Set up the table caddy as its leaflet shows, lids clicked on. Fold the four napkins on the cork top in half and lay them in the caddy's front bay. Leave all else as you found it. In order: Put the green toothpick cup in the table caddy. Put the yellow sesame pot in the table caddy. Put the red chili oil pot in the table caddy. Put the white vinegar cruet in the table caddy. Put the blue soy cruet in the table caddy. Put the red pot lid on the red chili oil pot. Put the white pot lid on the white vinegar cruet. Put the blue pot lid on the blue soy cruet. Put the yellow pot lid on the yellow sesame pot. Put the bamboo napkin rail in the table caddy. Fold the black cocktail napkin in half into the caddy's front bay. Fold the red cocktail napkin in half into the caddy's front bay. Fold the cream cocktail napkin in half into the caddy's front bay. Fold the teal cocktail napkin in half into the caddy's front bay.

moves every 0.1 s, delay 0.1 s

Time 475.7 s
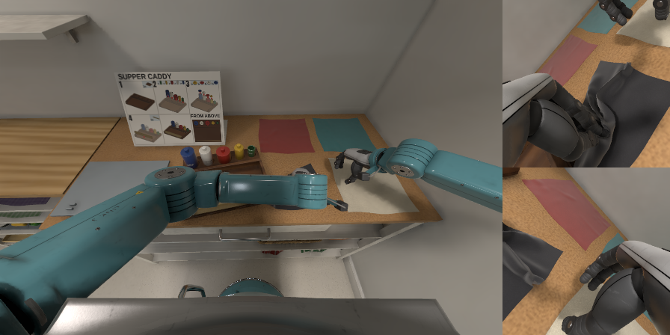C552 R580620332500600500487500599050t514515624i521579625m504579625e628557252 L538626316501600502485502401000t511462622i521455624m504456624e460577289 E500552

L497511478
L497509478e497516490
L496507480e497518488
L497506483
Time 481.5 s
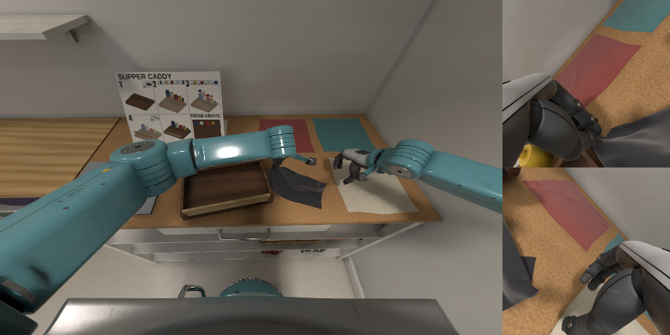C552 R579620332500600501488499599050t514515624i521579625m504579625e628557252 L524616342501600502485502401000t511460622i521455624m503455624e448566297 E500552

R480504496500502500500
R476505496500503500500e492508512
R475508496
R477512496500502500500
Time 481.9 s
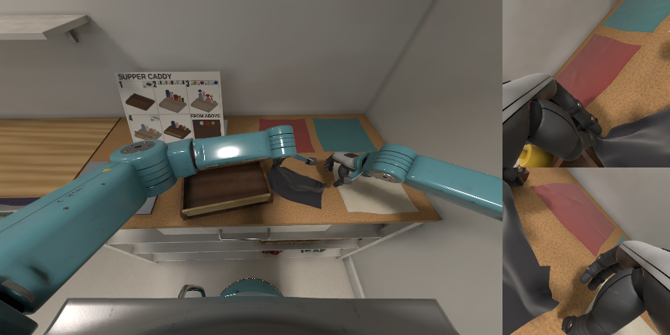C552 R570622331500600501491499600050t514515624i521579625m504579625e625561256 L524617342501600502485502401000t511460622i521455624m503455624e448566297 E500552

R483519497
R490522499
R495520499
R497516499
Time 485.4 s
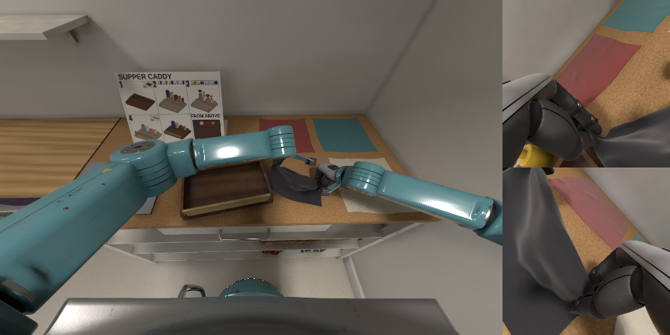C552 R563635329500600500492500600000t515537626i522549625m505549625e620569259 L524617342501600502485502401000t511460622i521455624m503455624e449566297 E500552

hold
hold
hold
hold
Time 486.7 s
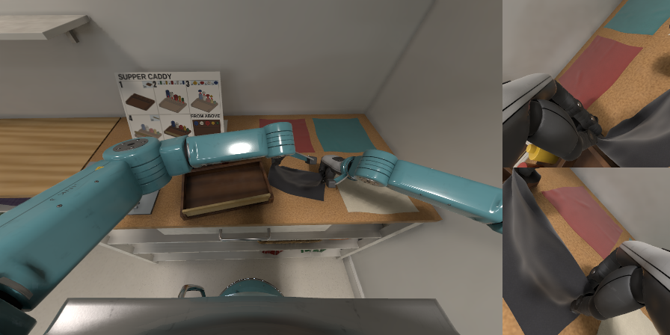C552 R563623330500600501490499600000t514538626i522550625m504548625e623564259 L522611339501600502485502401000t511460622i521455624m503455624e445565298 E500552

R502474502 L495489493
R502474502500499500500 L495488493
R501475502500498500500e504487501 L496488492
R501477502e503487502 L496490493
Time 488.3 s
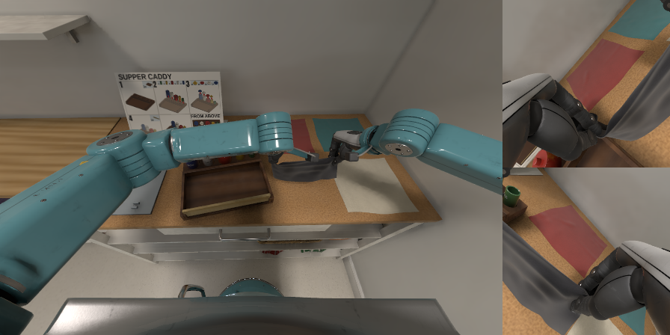C552 R565601332500600501487499599000t514538625i522550626m504548625e625555260 L518602332501600502485502401000t511460622i521455624m503455624e441562299 E500552

hold
hold
hold
B491500500
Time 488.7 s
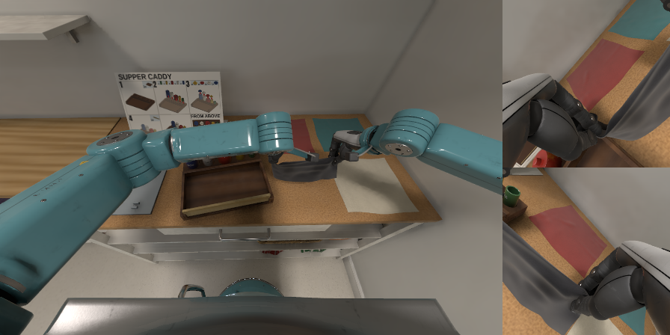C552 R565601332500600501487499599000t514538625i522550626m504548625e625555260 L518602332501600502485502401000t511460622i521455624m503455624e441562299 E500552

B477500500
B464500500
B459500500
B465500501
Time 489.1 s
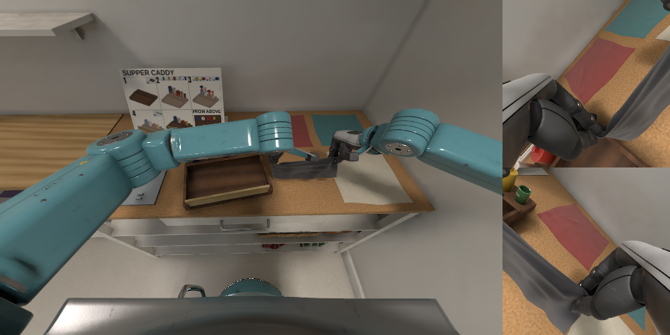C552 R565601332500600501487499599000t514538625i522550626m504548625e625556263 L518602333501600502485502401000t511460622i521455624m503455624e441562302 E500552

B480500501
hold
hold
hold
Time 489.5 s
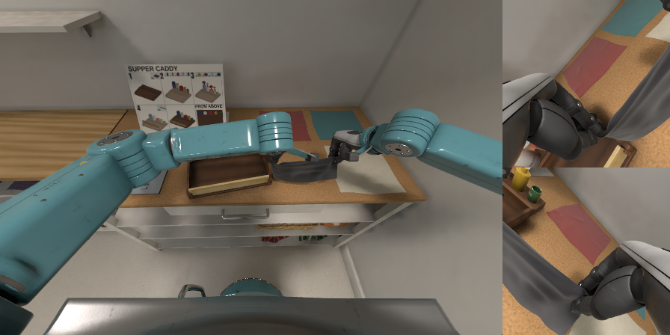C552 R565601332500600501487499599000t514538625i522550626m504548625e625555260 L518602332501600502485502401000t511460622i521455624m503455624e441562299 E500552

hold
hold
hold
hold
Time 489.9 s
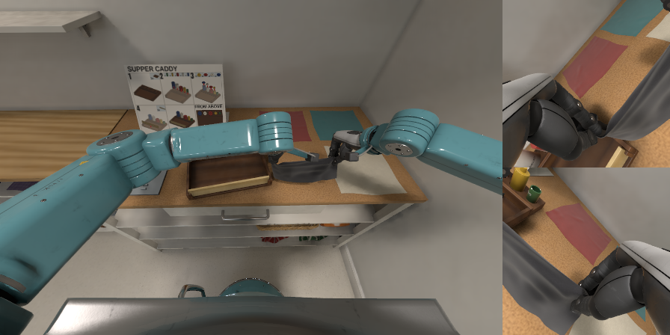C552 R565601332500600501487499599000t514538625i522550626m504548625e625555260 L518602332501600502485502401000t511460622i521455624m503455624e441562299 E500552

hold
hold
R500500500 L500500500
hold
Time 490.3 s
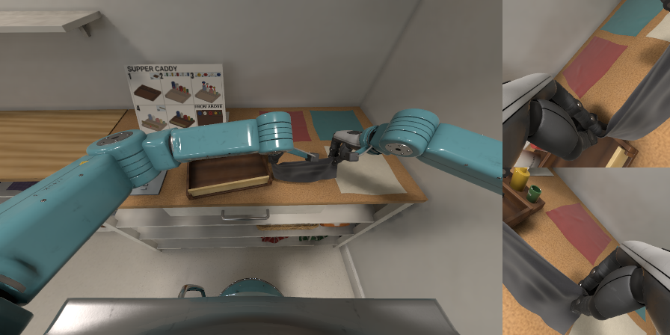C552 R565601332500600501487499599000t514538625i522550626m504548625e625555260 L518602332501600502485502401000t511460622i521455624m503455624e441562299 E500552

hold
hold
hold
hold
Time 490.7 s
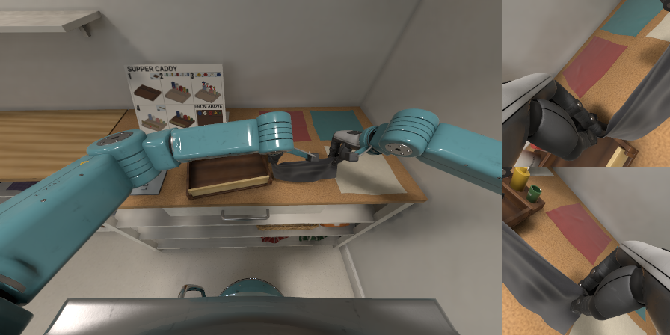C552 R565601332500600501487499599000t514538625i522550626m504548625e625555260 L518602332501600502485502401000t511460622i521455624m503455624e441562299 E500552

hold
hold
hold
R497500500500499500500 L496500499500498500500
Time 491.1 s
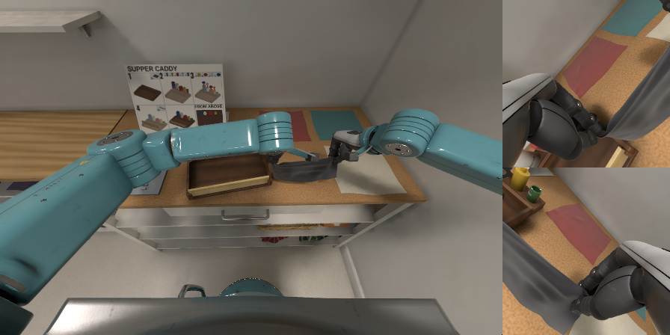C552 R565602332500600501487499599000t514538625i522550626m504548625e625556260 L518602332501600502485502401000t511460622i521455624m503455624e441562299 E500552

R492499499500497500500 L492500497500497500500
R486499498500495500500 L486499494500495500500
R481499497500494500500 L481499492499492500500
R475499496499493500500 L476499490499489500500
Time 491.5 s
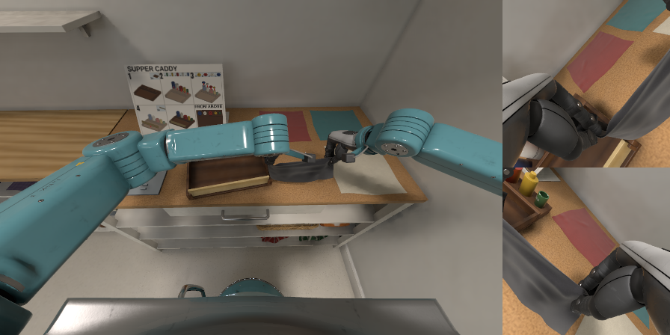C552 R560601331500600501482499598000t514538625i522550626m504548625e624556262 L514601331501600502491502400000t511460622i521455624m503455624e439563299 E500552

R471499495499491500500 L471499488499488500500e483502498
R466499495500489500500 L467499486499486500500e480494500
R463499494500489500500 L465499485499485501500e478486502
R462501493499490500500 L464500486499486501500e477482502
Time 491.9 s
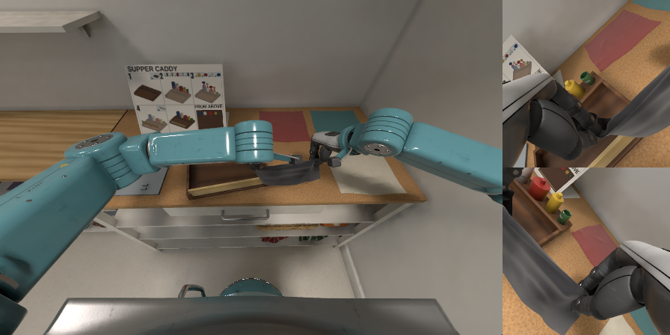C552 R547601330500600501469500595000t514538625i522550626m504547625e619559268 L501601325501600501510501401000t511460622i521455624m503455624e431563299 E500552

R463502493499492501500 L464501487499487501500e475481501
R463503493500495501500 L463503488499492501500e470480499
R463505492 L463505489e465483495
R463506491 L462506490
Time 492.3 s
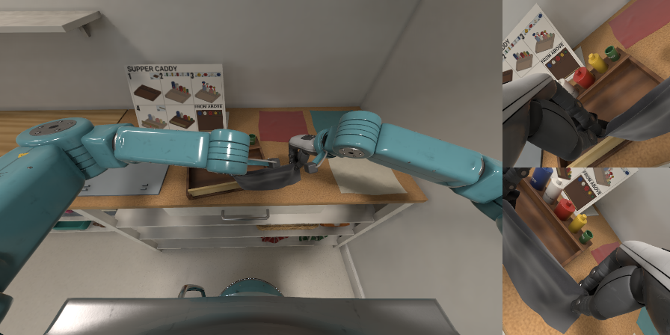C552 R529602326500600500460500592000t514538625i522550626m504547625e608563279 L483602319500600501525501403000t511460622i521455624m503455624e416554298 E500552

R464507491 L463507490499500500500
R464508491 L463508490
R464508491 L463508491
R465508492e469508514 L462508491
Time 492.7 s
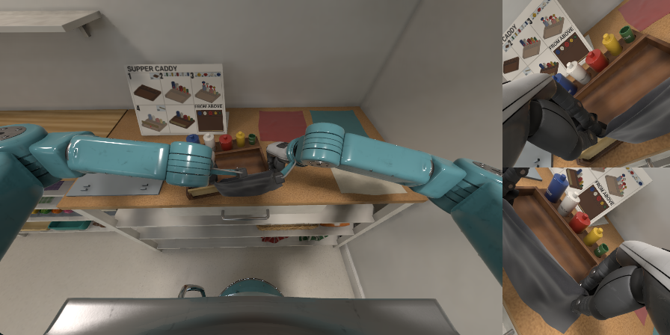C552 R514605322500600500460500592000t514538625i522550626m504547625e595569286 L467605315500600500525500403000t511460622i521455624m503455624e400554290 E500552

R466510495e469507512 L464510494
R473516505e475508508 L470516503
R482522515 L478522514
R491523525 L487523524
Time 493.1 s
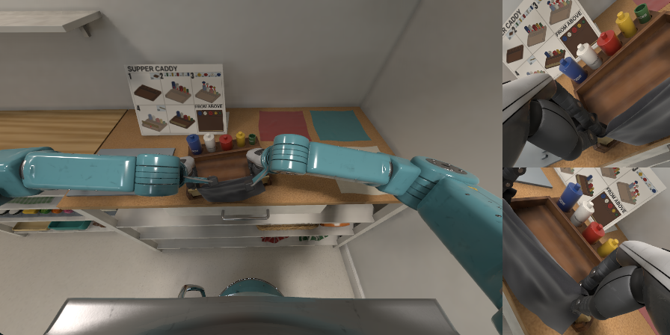C552 R503611323500600500460500592000t515538625i522550626m504547625e586571289 L456610315500600500525500403000t511460622i521455624m503455624e390554283 E500552

R496520531 L493521530
R498515532 L496516532
R499510530 L497511531
R500506526 L498507526
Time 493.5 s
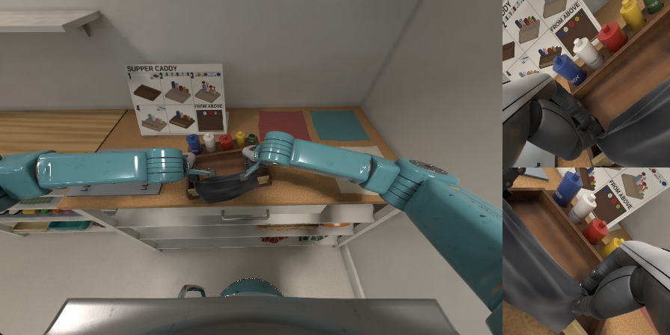C552 R500619336500600499460501591000t515538625i522550626m504547625e579573291 L452619329500600499525499403000t511460622i521455624m503455624e390557282 E500552

R501504521 L499505521
R501503515 L499503515
R502502510 L500502509
L500501505
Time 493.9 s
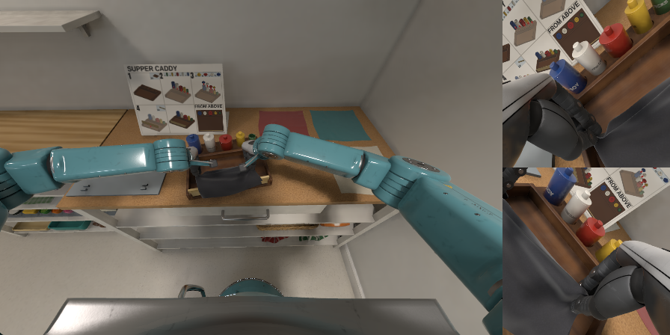C552 R499620342500600500460500591000t515538625i522550626m504547625e577573291 L452620335500600500525500403000t511460622i521455624m503455624e391558283 E500552

L500500502
R502500501
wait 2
R504500502 L501500501
R505501503 L503500502
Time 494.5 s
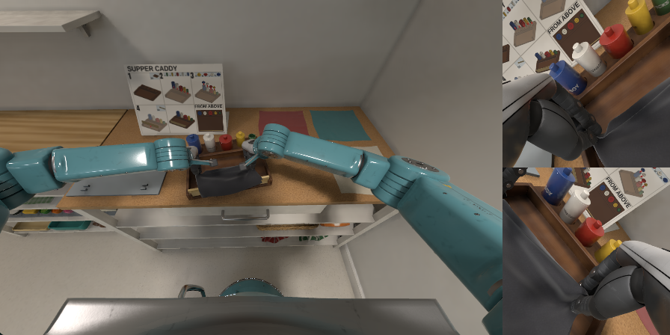C552 R499620343500600500460500592000t515538625i522550626m504547625e577573291 L452620336500600500525500403000t511460622i521455624m503455624e392558283 E500552

R507501503 L505501502
R509502504 L507501503500501500500
R511502505 L510502504500502500500
R513503506e509496499 L512502505500502500500
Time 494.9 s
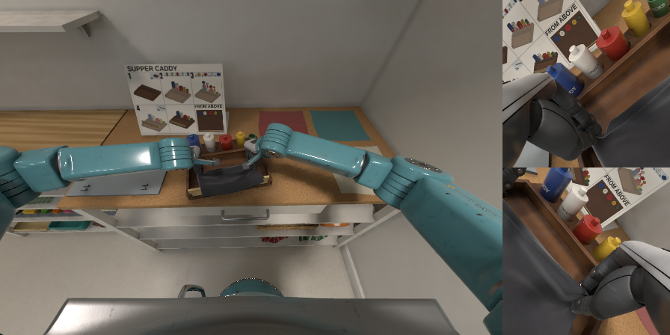C552 R502621344500600500460500592000t515538625i522550626m504547625e578573291 L454621337500600500524500403000t511460622i521455624m503455624e393558284 E500552

R514503507 L512502506500502500500
R514503508 L512502506500502500500
R509504510 L509504508500502500500
R503504513 L504504511e507499505
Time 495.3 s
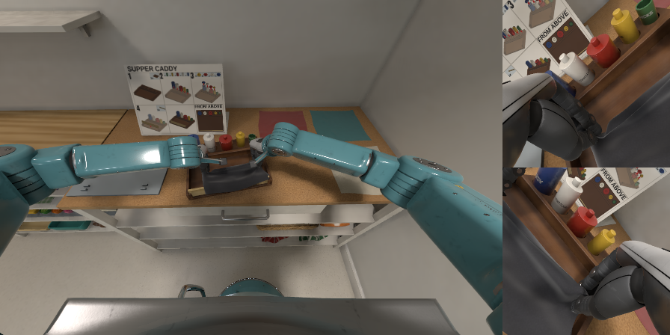C552 R506622347500600500460500592000t515538625i522550626m504547625e581572291 L459622339500600499521499402000t511460622i521455624m503455624e397559287 E500552

R498504514 L498504513e504497503
R496503513 L495504513
R495504513 L495504512
R495505513 L494505512
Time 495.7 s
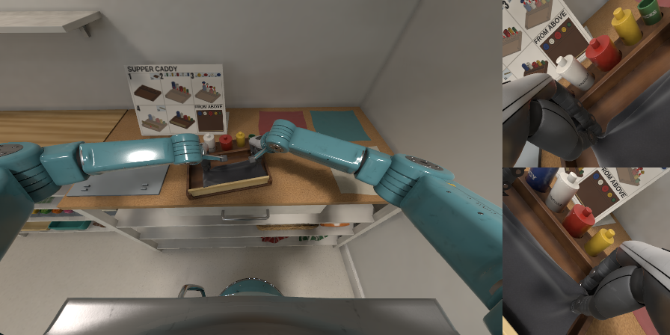C552 R505624352500600500460500592000t515538625i522550626m504547625e578572292 L458624344500600499520499402000t511460622i521455624m503455624e399559288 E500552

R495506512499500500500 L494506512499500500500
R494507511498500499500 L494507512498500500500
R495507510 L495507510498500500500
R496507509499500499500 L496507509498500499500
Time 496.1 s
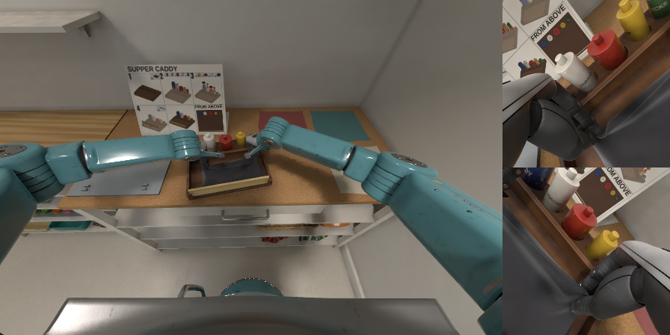C552 R502627357501600498460502591000t515538625i522550626m504547625e572572293 L455627349500600497520497402000t511460622i521455624m503455624e399560288 E500552

R497507507498500499500 L497506507
R497505505 L497505506499500500500
R499504503 L498504504499500500500
R499502502499500500500 L499502502
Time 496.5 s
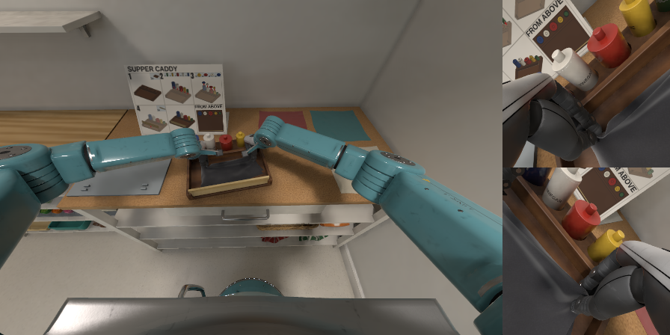C552 R501630360502600496460505591000t515538625i522550626m504547625e566572294 L454630352501600495520495402000t511460622i521455624m503455624e400561289 E500552

R500501501 L500501501
hold
hold
hold
R500501499501500500500t505536482i497477488m501491494 L499501501501500500500t507476489i497518490m502508495
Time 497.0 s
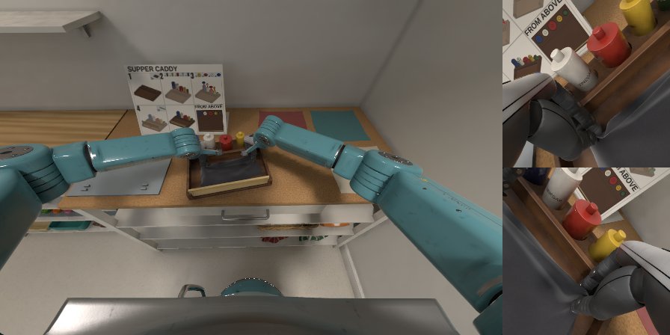C552 R501630360502600495460506591000t515538625i522550626m504547625e566572294 L454630352501600495520495402000t511460622i521455624m503455624e401561289 E500552

R500502498502500501500t503519491i498491495m500501497 L498502502t506489496i499504497m501498499
R500502498t501499498i500509501m500513501 L498501501501500500500t505505501i500487501m500486501
Rt501491499i500513500m501514500 Lt504511503i500482502m501482502
Rt501488500i500515500m501516501 L500500500t505514503i499481501m501483501
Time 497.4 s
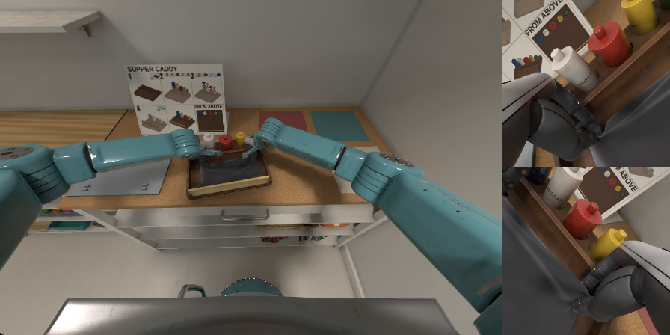C552 R501631359501600497460504592000t514539624i521553626m503551624e567572294 L453631353501600496520496402000t511459621i521451624m504450624e400561289 E500552

Rt500490501i500509499m501508501 Lt502509502i499489500m501491500
Rt500496501i500503500 Lt500503501i500497500m500498500
Ri500499500
Rt500501500m500499500 Lt499499500
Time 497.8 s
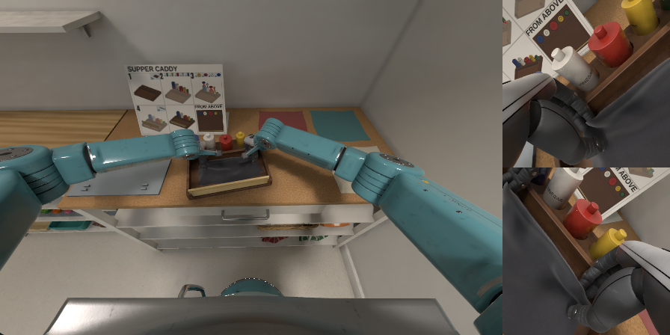C552 R501631359501600497460504591022t515528624i521566625m504565625e567572294 L453631353501600496520496402022t516472625i521434625m504435625e400561288 E500552

Li500501500
hold
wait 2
R500498501 L500498500
R500496503501500500500 L500495501
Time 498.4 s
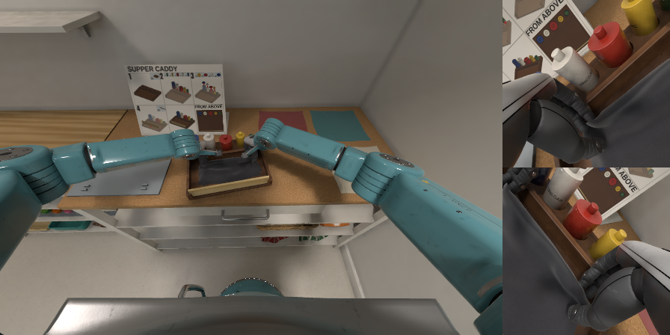C552 R501630360501600497460504591020t515529624i521565626m504564625e567572294 L453630353501600496520496402020t515471625i521435625m504436626e400561288 E500552

R499492504 L500491501501500500500
R498490505501500500500 L500489501502500501500
R498487507501500500500 L499486502
R499484509501500501500 L500482502502500500500e496489502
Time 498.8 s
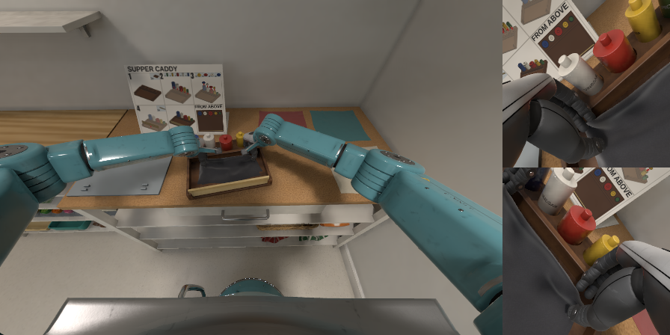C552 R500627361501600498460502591020t515529624i521565626m504564625e566571294 L453627353500600498520498402020t515471625i521435625m504436626e400560289 E500552

R499481508501500501500 L500480500
R499479506501500501500 L500479498
R500477502501500500500 L501478497
R501477500e505487504 L501478496
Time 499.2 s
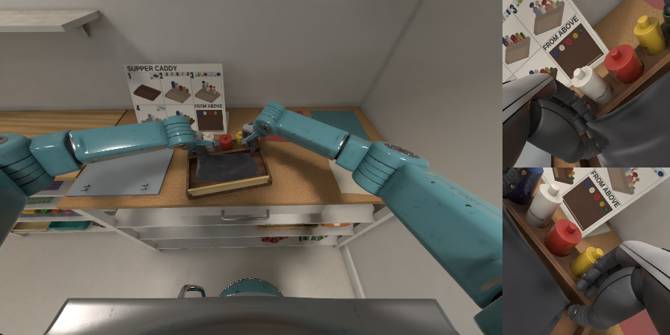C552 R500617364500600500460500592020t515529624i521565626m504564625e567567296 L453616353501600500520500402020t515471625i521435625m504436626e397554289 E500552

R500479499e504488503 L501481495
R500482499e503490502 L501482496
R500485498 L501486496
R501488499 L500489497
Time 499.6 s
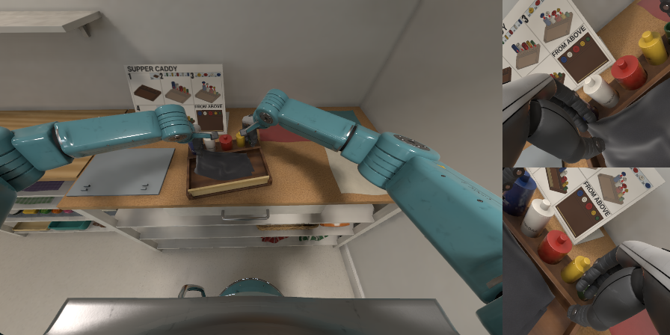C552 R500609364500600500460500592020t515529624i521565626m504564625e568563298 L454609351500600500520500402020t515471625i521435625m504436626e396551289 E500552

R500492499 L500492498
R500495500 L500495499
R500497500 L500498500
hold
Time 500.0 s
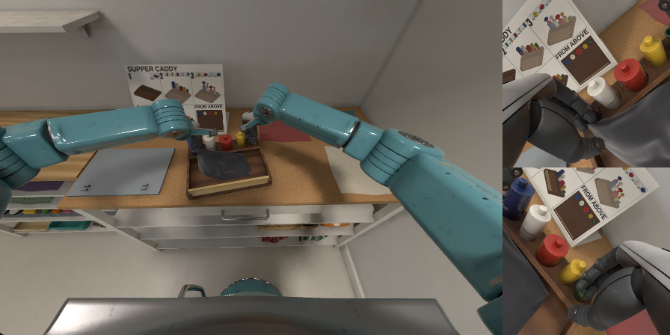C552 R500607364500600500460500592020t515529624i521565626m504564625e568562298 L454607350500600500520500402020t515471625i521435625m504436626e396550288 E500552

hold
hold
hold
hold
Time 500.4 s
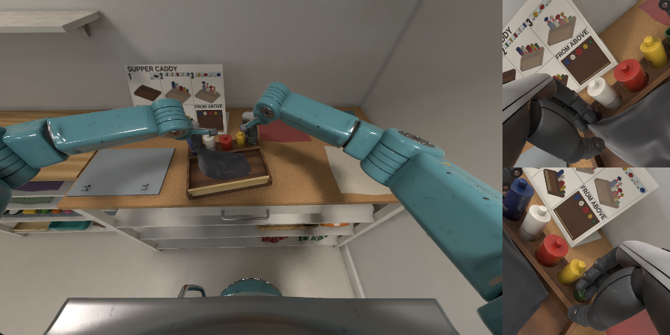C552 R500607364500600500460500592020t515529624i521565626m504564625e568561298 L454607350500600500520500402020t515471625i521435625m504436626e396550288 E500552

R499501500 L500500498
R499502499 L501499495500501500500
R499503498 L500499492500502500500
R498503497500499500500 L500499489500502500500
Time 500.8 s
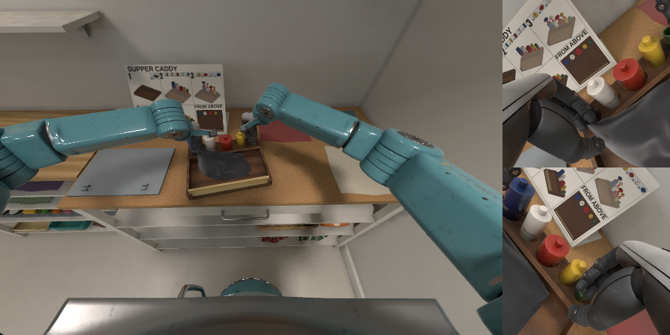C552 R499607363500600500460500592020t515529624i521565626m504564625e568562298 L454606349500600500519500402020t515471625i521435625m504436626e395550288 E500552

R497504497 L500499486500502500500
R496504497500499500500 L500498484500503500500
R496505496500499500500 L500498481500503500500
R496506495500498500500 L501498479500504500500
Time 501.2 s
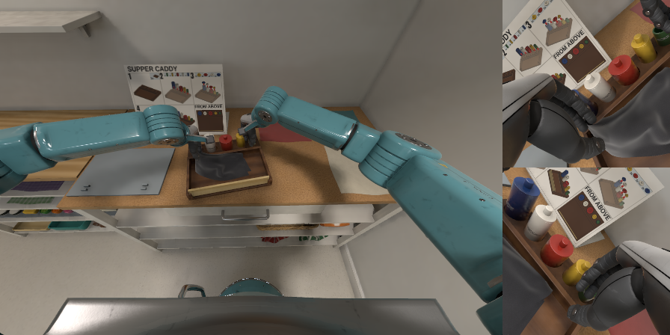C552 R498609362500600500458500591020t515529624i521565626m504564625e568563298 L454606342501600500515500401020t515471625i521435625m504436626e391550285 E500552

R496506495 L501498479500504500500
R496505496500499500500 L501497480500504500500e492496494
R496505496500499500500 L500498481499503500500e493495495
R496505496500499500500 L500498483499503501500
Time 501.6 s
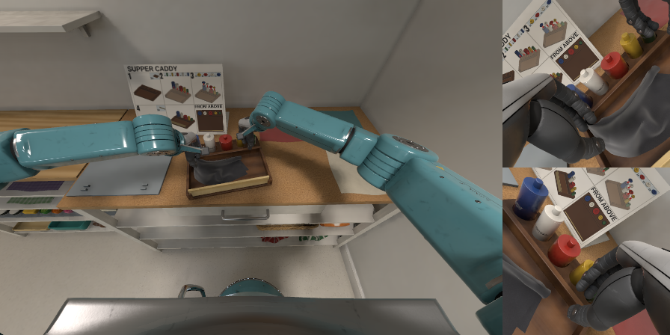C552 R496611360500600500457500590020t515529624i521565626m504564625e567564297 L454604333501600500509500400020t515471625i521435625m504436626e388549282 E500552

R497504497500499500500 L500499486
R498503498500499500500 L500499489500502500500
R498502498 L500499492
L500499495
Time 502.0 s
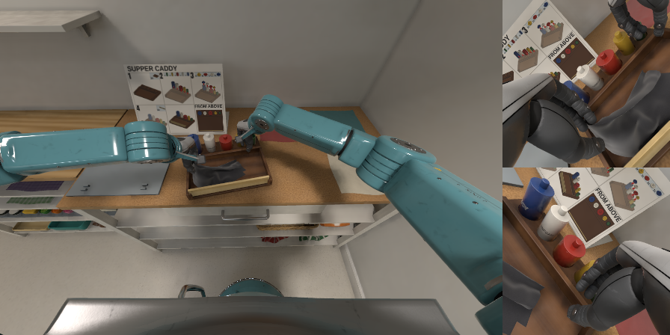C552 R495612359500600500455500590020t515529624i521565626m504564625e567565297 L454604328500600500507500400020t515471625i521435625m504436626e386549281 E500552

hold
R500501500
hold
hold
